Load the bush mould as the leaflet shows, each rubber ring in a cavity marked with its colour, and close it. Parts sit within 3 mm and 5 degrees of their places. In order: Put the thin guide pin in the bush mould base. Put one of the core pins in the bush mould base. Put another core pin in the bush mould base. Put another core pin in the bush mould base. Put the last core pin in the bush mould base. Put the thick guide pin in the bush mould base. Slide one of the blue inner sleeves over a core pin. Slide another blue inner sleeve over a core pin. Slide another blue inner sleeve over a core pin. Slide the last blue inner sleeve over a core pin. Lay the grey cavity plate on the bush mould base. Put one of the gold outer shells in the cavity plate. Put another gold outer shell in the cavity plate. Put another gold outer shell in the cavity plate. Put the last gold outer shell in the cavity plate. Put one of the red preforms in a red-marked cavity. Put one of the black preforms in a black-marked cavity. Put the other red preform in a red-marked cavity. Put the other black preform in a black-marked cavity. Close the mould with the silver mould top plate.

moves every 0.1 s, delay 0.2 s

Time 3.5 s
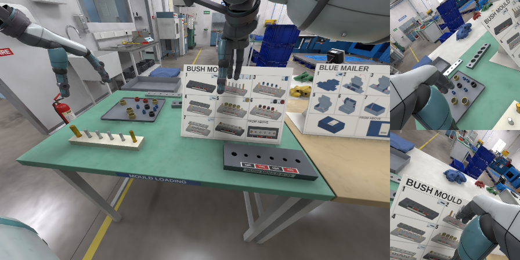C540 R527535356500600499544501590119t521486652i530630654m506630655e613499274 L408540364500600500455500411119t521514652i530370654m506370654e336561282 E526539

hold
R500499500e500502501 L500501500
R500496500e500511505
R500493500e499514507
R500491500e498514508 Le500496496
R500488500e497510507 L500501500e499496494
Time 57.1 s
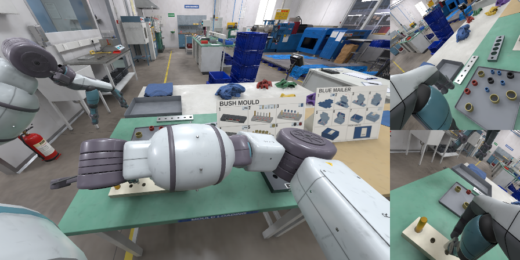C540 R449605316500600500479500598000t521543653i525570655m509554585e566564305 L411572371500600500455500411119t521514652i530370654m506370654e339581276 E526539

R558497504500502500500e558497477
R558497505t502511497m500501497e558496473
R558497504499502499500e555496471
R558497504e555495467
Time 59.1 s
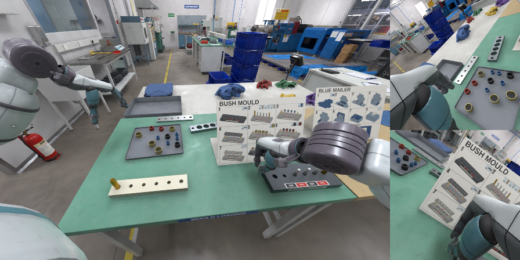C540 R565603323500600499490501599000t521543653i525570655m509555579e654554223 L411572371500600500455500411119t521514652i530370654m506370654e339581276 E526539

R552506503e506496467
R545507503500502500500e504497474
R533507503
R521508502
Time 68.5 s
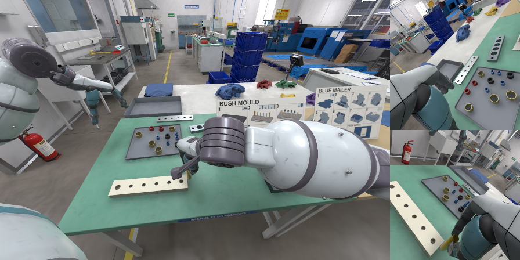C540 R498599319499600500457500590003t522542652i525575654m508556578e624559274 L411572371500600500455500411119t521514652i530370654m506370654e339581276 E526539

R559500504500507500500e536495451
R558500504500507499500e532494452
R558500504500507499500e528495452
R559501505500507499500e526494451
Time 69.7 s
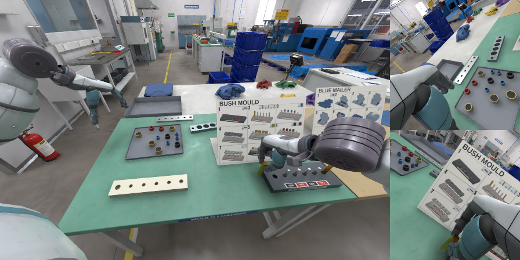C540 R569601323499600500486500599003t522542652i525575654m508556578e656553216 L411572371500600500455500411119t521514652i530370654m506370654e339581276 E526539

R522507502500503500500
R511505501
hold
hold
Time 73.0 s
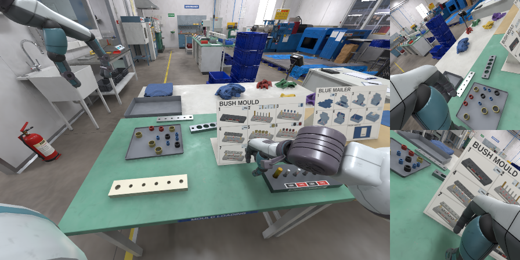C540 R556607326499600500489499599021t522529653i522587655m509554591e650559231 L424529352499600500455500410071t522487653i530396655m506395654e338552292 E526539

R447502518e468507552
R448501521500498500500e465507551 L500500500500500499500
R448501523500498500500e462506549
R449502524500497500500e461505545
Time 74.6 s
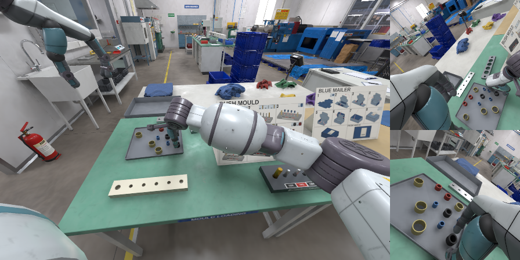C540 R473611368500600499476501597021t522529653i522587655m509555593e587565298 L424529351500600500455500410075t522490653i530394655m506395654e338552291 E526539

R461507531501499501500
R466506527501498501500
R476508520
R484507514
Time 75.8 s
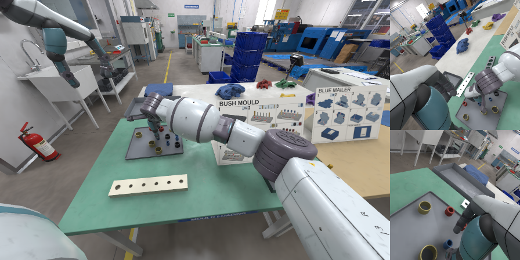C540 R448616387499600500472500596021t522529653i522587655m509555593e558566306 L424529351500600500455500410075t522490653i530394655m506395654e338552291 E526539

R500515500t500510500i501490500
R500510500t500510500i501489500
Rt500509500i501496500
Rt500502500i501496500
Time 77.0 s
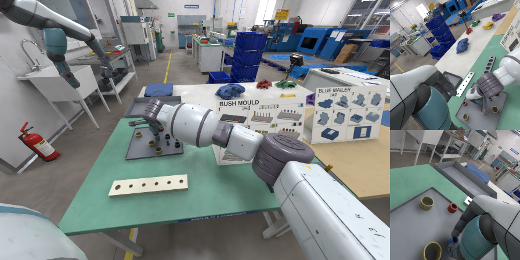C540 R448621387499600501472499596003t521540652i524573654m509554588e558569305 L424529352500600500455500410075t522490653i530394655m506395654e338553291 E526539

R536480470499502500500e544491492
R544483466m500500496e550494488
R546486465499502500500e551497485
R548488466t503510498m500500497e551497482
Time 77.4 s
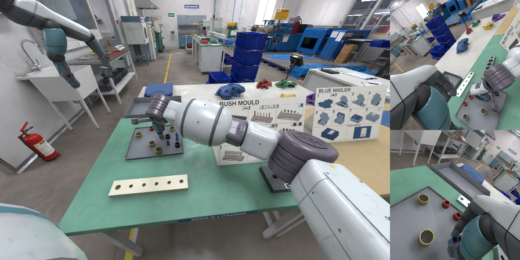C540 R456614381499600501473499596003t521540652i524573654m509554584e570565304 L424529352500600500455500411075t522490653i530394655m506395654e338553291 E526539

R549490467499502499500e549496480
R550491469499502499500m500501498e549496477
R551492470e548497474
R552492471498502500500e547496472
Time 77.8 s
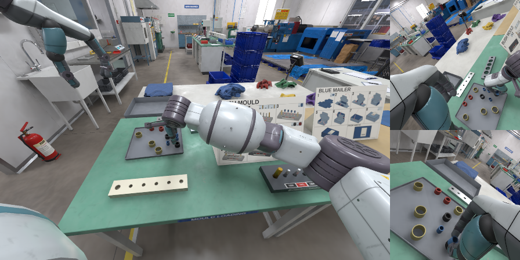C540 R476608365499600501476499597003t521540653i524573654m509555580e591564296 L424529351501600500455500411075t522490653i530394655m506395654e338553291 E526539

R553492472e548495469
R554493473499502500500e547495466
R554494475499502499500e546495463
R555495477499502499500e544495460
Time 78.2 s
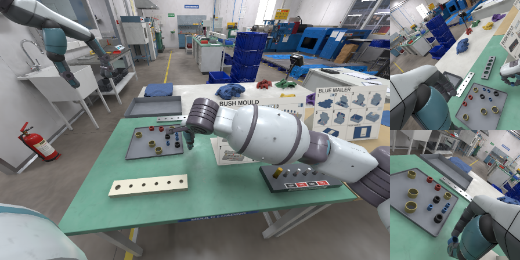C540 R497604353499600501479499598004t521540653i524573654m509555579e610563284 L424529351500600500455500411075t522490653i530394655m506395654e338553291 E526539

R556495479e543494457
R557495480499502500500e541494454
R557495481499502500500e539493452
R558496483499502500500e536493450
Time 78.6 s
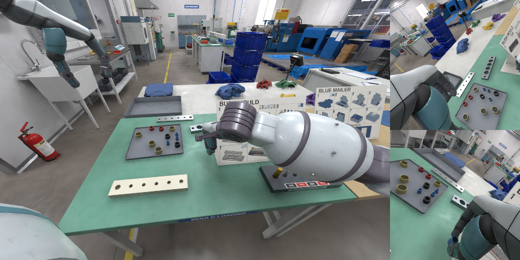C540 R518602344500600501481499598004t521540653i524573654m509555579e628561268 L424529351501600500455500411075t522490653i530394655m506395654e338553291 E526539

R558496485499502500500e533492449
R558496486499502500500e530491448
R558497488e527492447
R559498489500502499500e523492448
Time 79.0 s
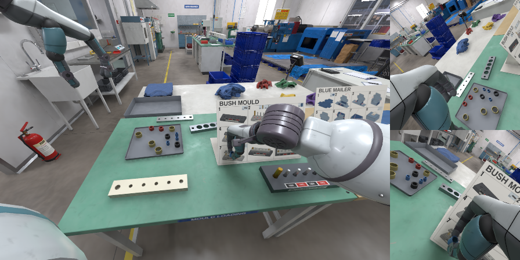C540 R541600336499600500484499599004t521540653i524573654m509555579e643559247 L424528351500600500455500411075t522490653i530394655m506395654e338552291 E526539

R559498490e520492448
R559499491499502500500e517491451
R559499493499502500500e514491453
R559500494499502500500e511492456
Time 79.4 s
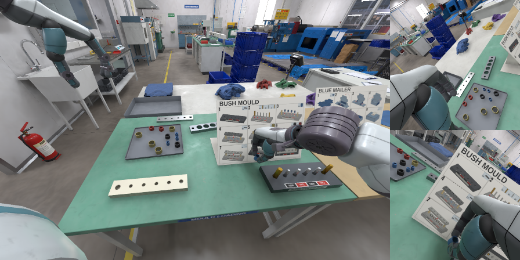C540 R562599332499600500486499599004t521540653i524573654m509555579e653555226 L424529351500600500455500411075t522490653i530394655m506395654e338553291 E526539

R559500495500502500500e508493459
R560501496500502500500e506494463
R560502497500502499500e505495466
R559503497500502499500e503495471
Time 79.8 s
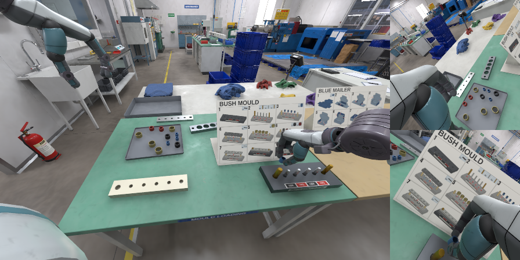C540 R586599329499600499488500599004t521540653i524573654m509555579e657552208 L424529352500600500455500410075t522490653i530394655m506395654e338553291 E526539

R558505498500502500500e502496474
R553507499500502500500
R546510499
R532512499500501499500t503510497i501492498
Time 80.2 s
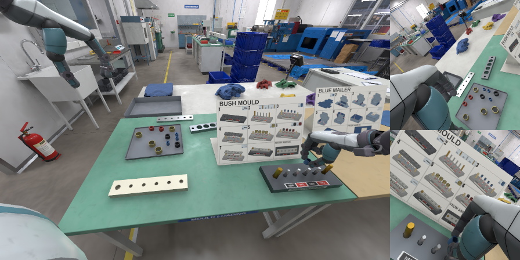C540 R612600327499600500491500600004t521540653i524573654m509555579e659550195 L424529351500600500455500410075t522490653i530394655m506395654e338553291 E526539

R520512500
R509508500
hold
hold
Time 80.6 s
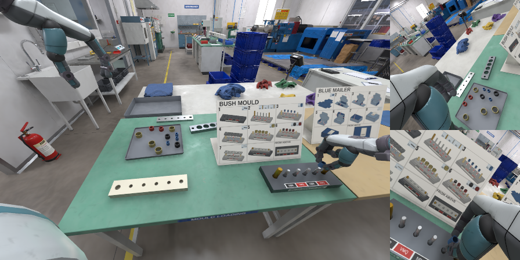C540 R627605327499600500493500600003t522541652i524574655m509555579e659551191 L424529352500600500455500411075t522490653i530394655m506395654e338553291 E526539

hold
R500503499501500500500
R500506498
R500508497501500501500
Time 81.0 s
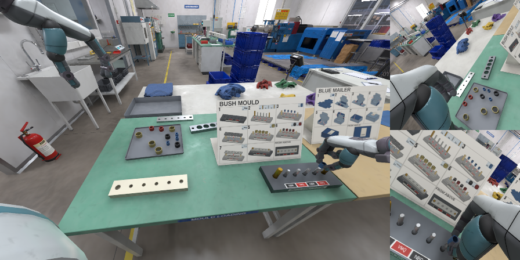C540 R627605327500600500493500600003t522541652i524574655m509555579e659551190 L424529352500600500455500410075t522490653i530394655m506395654e338553291 E526539

R499508499
R499511500
R499514500
R500516500
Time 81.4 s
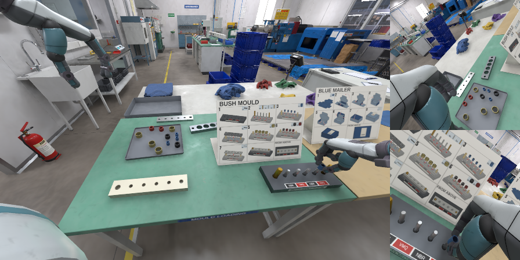C540 R627608326499600501493499600003t522541652i524575655m509555579e658552189 L424529352500600500455500410075t522490653i530394655m506395654e338553291 E526539

R500516500
R500514500i502490497
R500511500
R500506500
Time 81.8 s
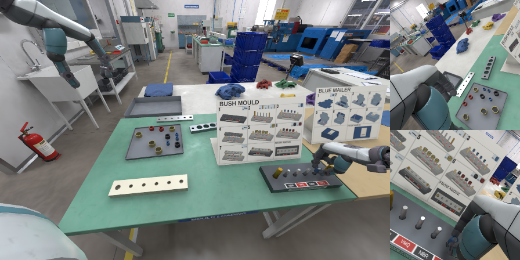C540 R627614326499600501493499600003t522541652i524575655m509555579e658554189 L424529352500600500455500410075t522490653i530394655m506395654e338553291 E526539

hold
hold
R500500499
hold
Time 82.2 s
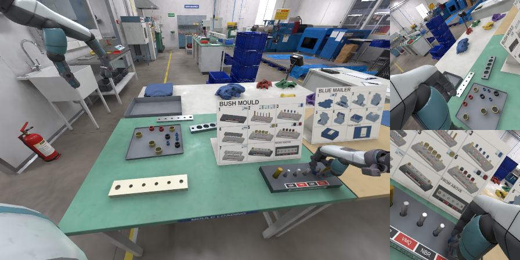C540 R627617326499600501493499600003t522541652i524575655m509555579e658555189 L424529351500600500455500410075t522490653i530394655m506395654e338553291 E526539

Rt501504499i500495499
R500501500t500499500i500499500e501496500
Ri500501500
Rt500499500
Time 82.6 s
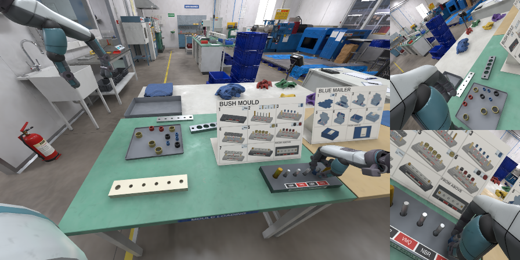C540 R627617326499600501493499600003t522541652i524575655m509555579e658555189 L424529352500600500455500410075t522490653i530394655m506395654e338553291 E526539

R500498500i500501500
R500496500t500499500
R497488500t500495500i499505500m500500501
R491479500500501500500t500490500i499510499m500500502
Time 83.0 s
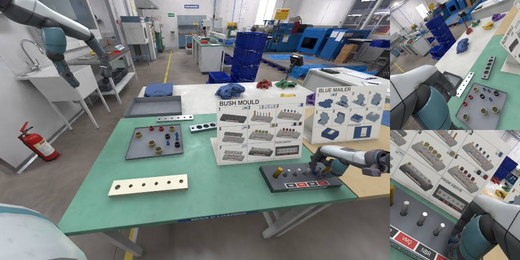C540 R627617326499600501493499600006t522540653i524577655m509555579e658554189 L424528351500600500455500410075t522490653i530394655m506395654e338552291 E526539

R478473500500502500500i499510499m500499509
R463474500500503500500i499506500m500501509
R452478501500504500500m500500508
R446483501500505500500t499499501m500500506e499499523
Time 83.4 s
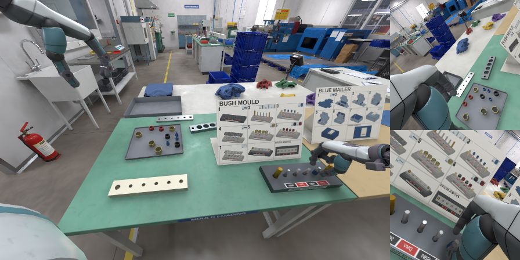C540 R623610326499600501494499600018t522532653i523585654m509555582e658552189 L424528351500600500455500410075t522490653i530394655m506395654e338552291 E526539

R443489501499505500500e498499530
R442492502499504500500
R442494502500504500500m500500502
R442496503500504500500
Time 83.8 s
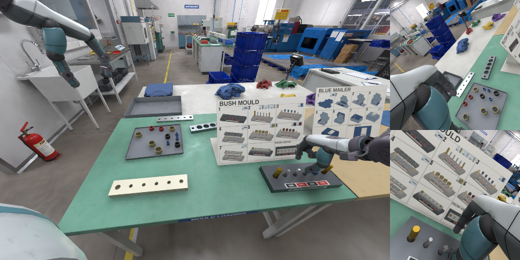C540 R603603327499600501501499600021t521529653i523587655m509555591e658552198 L424529351500600500455500410075t522490653i530394655m506395654e338552291 E526539

R442498503500505500500e490508547
R441499504500505500500e487507551
R441500505500505500500e484508554
R441501506499505500500e479510558
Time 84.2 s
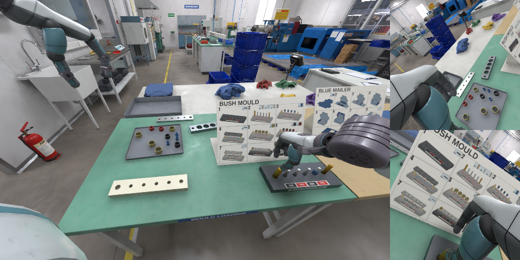C540 R580601328499600501507499600021t521529654i523587655m509554593e656555215 L424529351500600500455500410075t522490653i530394655m506395654e338552291 E526539

R442503507499505500500e476510559
R442502509500504500500e471509559
R443503510500504500500e467509559
R443503511500505500500e462509559
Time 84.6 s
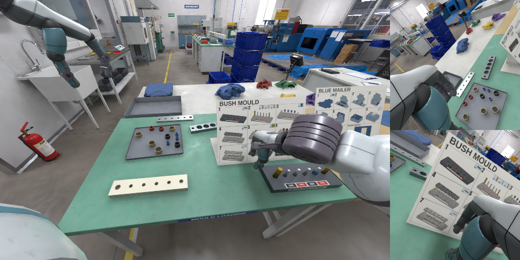C540 R556601330499600501514499599021t521529654i523587655m509554593e648559237 L424529351500600500455500410075t522490653i530394655m506395654e338552291 E526539

R443505513500505500500e457509558
R444505516500505500500e454508555
R445506517500505500500e452508551
R446506519500505500500e450507547
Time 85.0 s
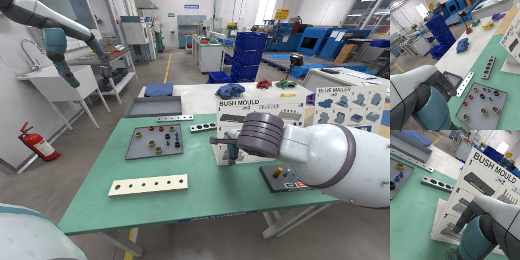C540 R533602335499600501521499598021t521529654i523587655m509555593e633563261 L424528351500600500455500410075t522490653i530394655m506395654e338552291 E526539

R446507521500505500500e448507544
R447507524500505500500e447506540
R448508526500505500500e446505536
R450508528500505500500e447504531
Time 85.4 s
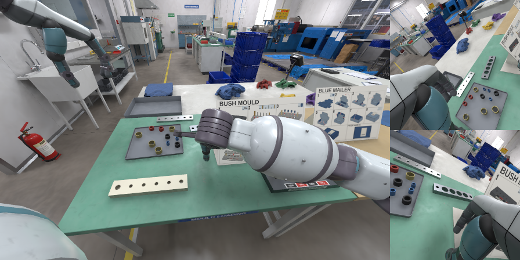C540 R514605342500600500527500596021t521529654i523587655m509555593e614566281 L424529351500600500455500410075t522490653i530394655m506395654e338552291 E526539

R451509529501505500500e448505527
R453509531501504500500e447504524
R454510533501504500500e449491524
R455511535501505500500e451481522
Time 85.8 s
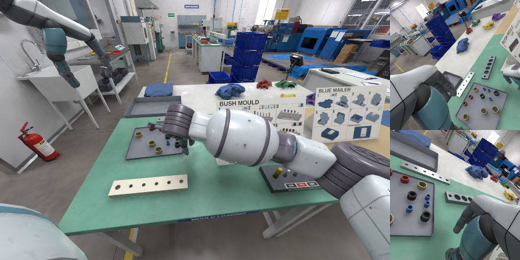C540 R491608354500600499535500594021t521529654i523587655m509555593e592568295 L424529351500600500455500410075t522490653i530394655m506395654e338552291 E526539

R459511535501505500500e453486518
R465511533501504501500e457496512
R474512526501503501500
R482510520501502501500
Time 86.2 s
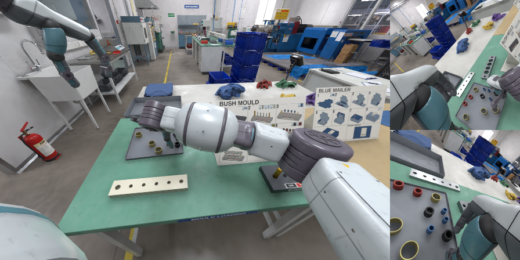C540 R473612368501600500541500591021t521529654i523587655m509555593e571563304 L424529351500600500455500410075t522490653i530394655m506395654e338552291 E526539

R490508511
R496504505
hold
hold
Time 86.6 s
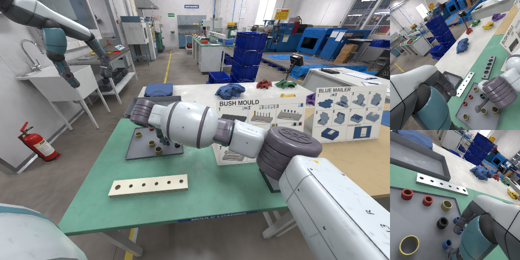C540 R464616376500600499544501590021t521529654i523587655m509555593e559564306 L424529351500600500455500410075t522490653i530394655m506395654e338552291 E526539

R501500500
hold
hold
R500507500t500505500i500496500
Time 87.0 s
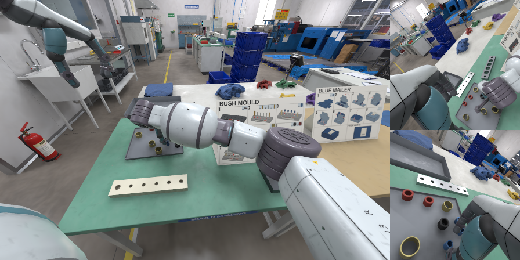C540 R464617377500600500544500590021t521529654i523587655m509555593e559564306 L424529351500600500455500410075t522490653i530394655m506395654e338552291 E526539

R500513499t500508500i500492500
R500517499t500511500i501490500
R501513500t500511500i501489500
R501509500t500502499i500497499m500500499
Rt501506498i501493498m500500497e500498501
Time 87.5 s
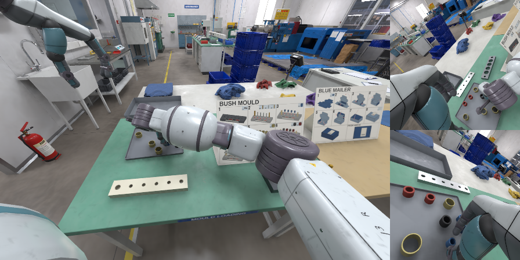C540 R464621376500600500544500590011t521536654i523580655m509555593e559567306 L424529351500600500455500410075t522490653i530394655m506395654e338552291 E526539

Rt501510497i502490497m500499496
Rt501512497i502489497m500499496
Rm500500496
R500499500m500500496
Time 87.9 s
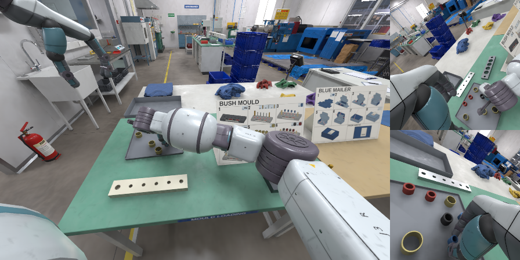C540 R465623376500600500544500590003t521541653i524575654m509554591e559567306 L424528351500600500455500411075t522490653i530394655m506395654e338552291 E526539

R500496500m500500496
R501491500m500500496
R505483495
R512477489500499500500t502510497m500500496
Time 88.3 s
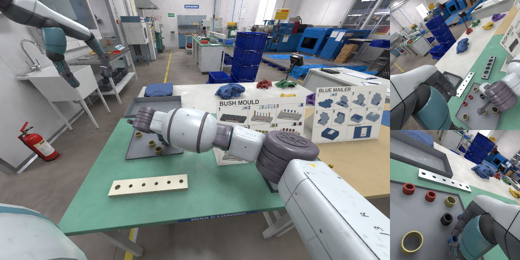C540 R465622376500600500544500590002t521542653i524574654m509554586e559567306 L424528351500600500455500410075t522490653i530394655m506395654e338552291 E526539

R524475480500497500500e532488496
R534476474500496500500e544488492
R542480470500495500500m500501498e553480489
R545483468499495500500e555473487
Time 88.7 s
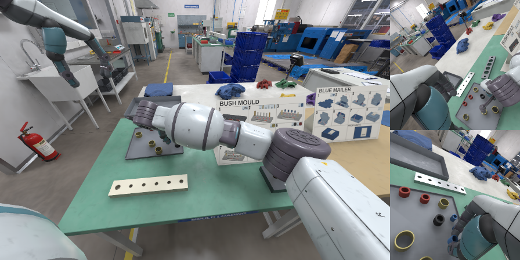C540 R468615373500600501543500590002t521542653i524575654m509554582e566564305 L424529351500600500455500410075t522490653i530394655m506395654e338552291 E526539

R547486469499495499500e556476483
R548488470499495500500e554485478
R550489471499495500500e555492473
R551490473498495500500e554493470
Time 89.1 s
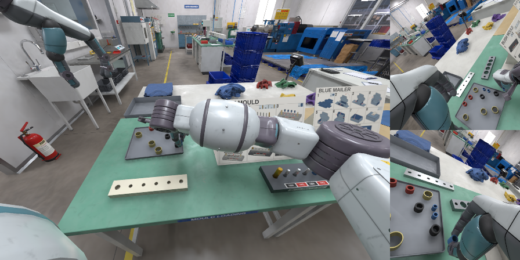C540 R486607360500600501536499593002t522542653i524575654m509555579e588555299 L424529351500600500455500411075t522490653i530394655m506395654e338552291 E526539

R552492474498495500500e553495466
R553493476499495500500e552494462
R554494477499495500500e552494458
R554494479499495500500e549498455
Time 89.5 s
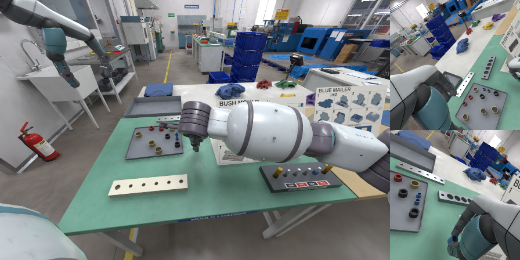C540 R506603348499600501529499596002t522542653i524575654m509555579e609552287 L424529351501600500455500411075t522490653i530394655m506395654e338553291 E526539

R555494481499496500500e547504451
R556495483499496499500e545503448
R556497484499495499500e541499446
R556496485500495500500e538495443
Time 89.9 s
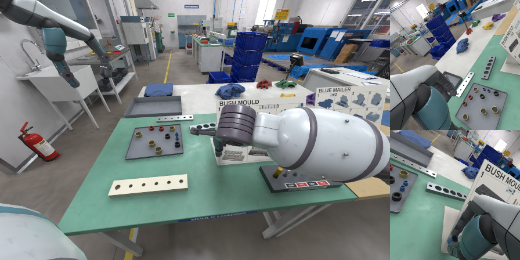C540 R528600339499600500523500597002t522542653i524575654m509555579e630552269 L424529351501600500455500411075t522490653i530394655m506395654e338553291 E526539

R556497486500495500500e536495440
R557498488500495500500e532492440
R557498490499495500500
R558498491499495500500
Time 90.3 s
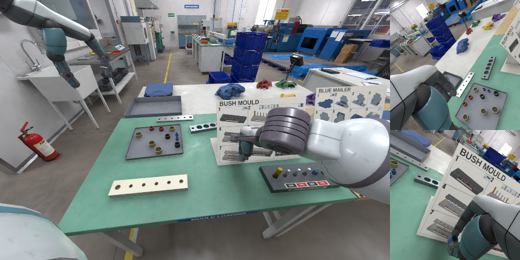C540 R550599333500600500516500599002t522542653i524575654m509555579e645551245 L424529351501600500455500411075t522490653i530394655m506395654e338553291 E526539

R557499492500495500500
R558501492500495500500e515494445
R558502494500495500500e512493449
R558502495500495500500e509493453
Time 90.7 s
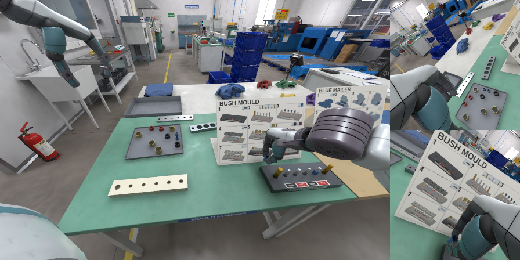C540 R573598329500600500509500600002t522542653i524575654m509555579e655549222 L424528351500600500455500411075t522490653i530394655m506395654e338552291 E526539

R558504496500494500500e506497458
R557505497500494500500e504497463
R552508498500495500500e502500471
R544510498500496500500e501500478
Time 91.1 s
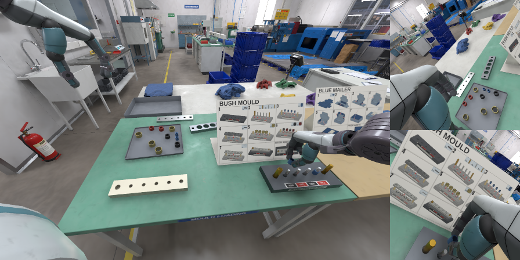C540 R596599327500600500501500600002t522542653i524575654m509555579e659546202 L424528351500600500455500411075t522490653i530394655m506395654e338552291 E526539

R531512499500497500500
R519513500500498500500
R508509500
hold
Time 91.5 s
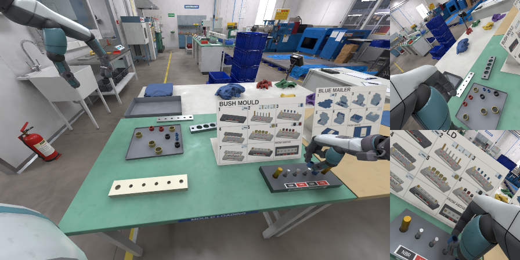C540 R615603326499600500495500600002t522542653i524575654m509555579e659546193 L424529352500600500455500410075t522490653i530394655m506395654e338553291 E526539

hold
hold
R500502500
R500506500
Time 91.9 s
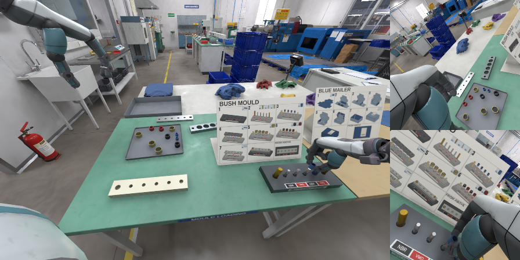C540 R617606326499600500494500600002t522542653i524575654m509555579e659547192 L424529351500600500455500410075t522490653i530394655m506395654e338552291 E526539

R500508500
R500509500
R500511500
R500514499
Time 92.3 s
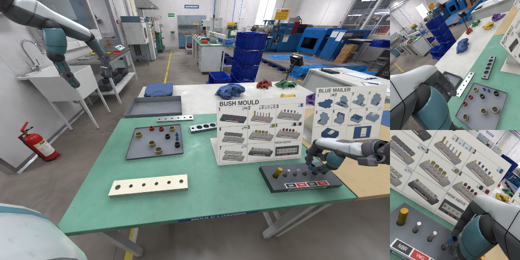C540 R617607326499600500494500600002t522542653i524575654m509555579e659548192 L424529351500600500455500410075t522490653i530394655m506395654e338553291 E526539

R500516500
R500516500
R500514500
R500511500
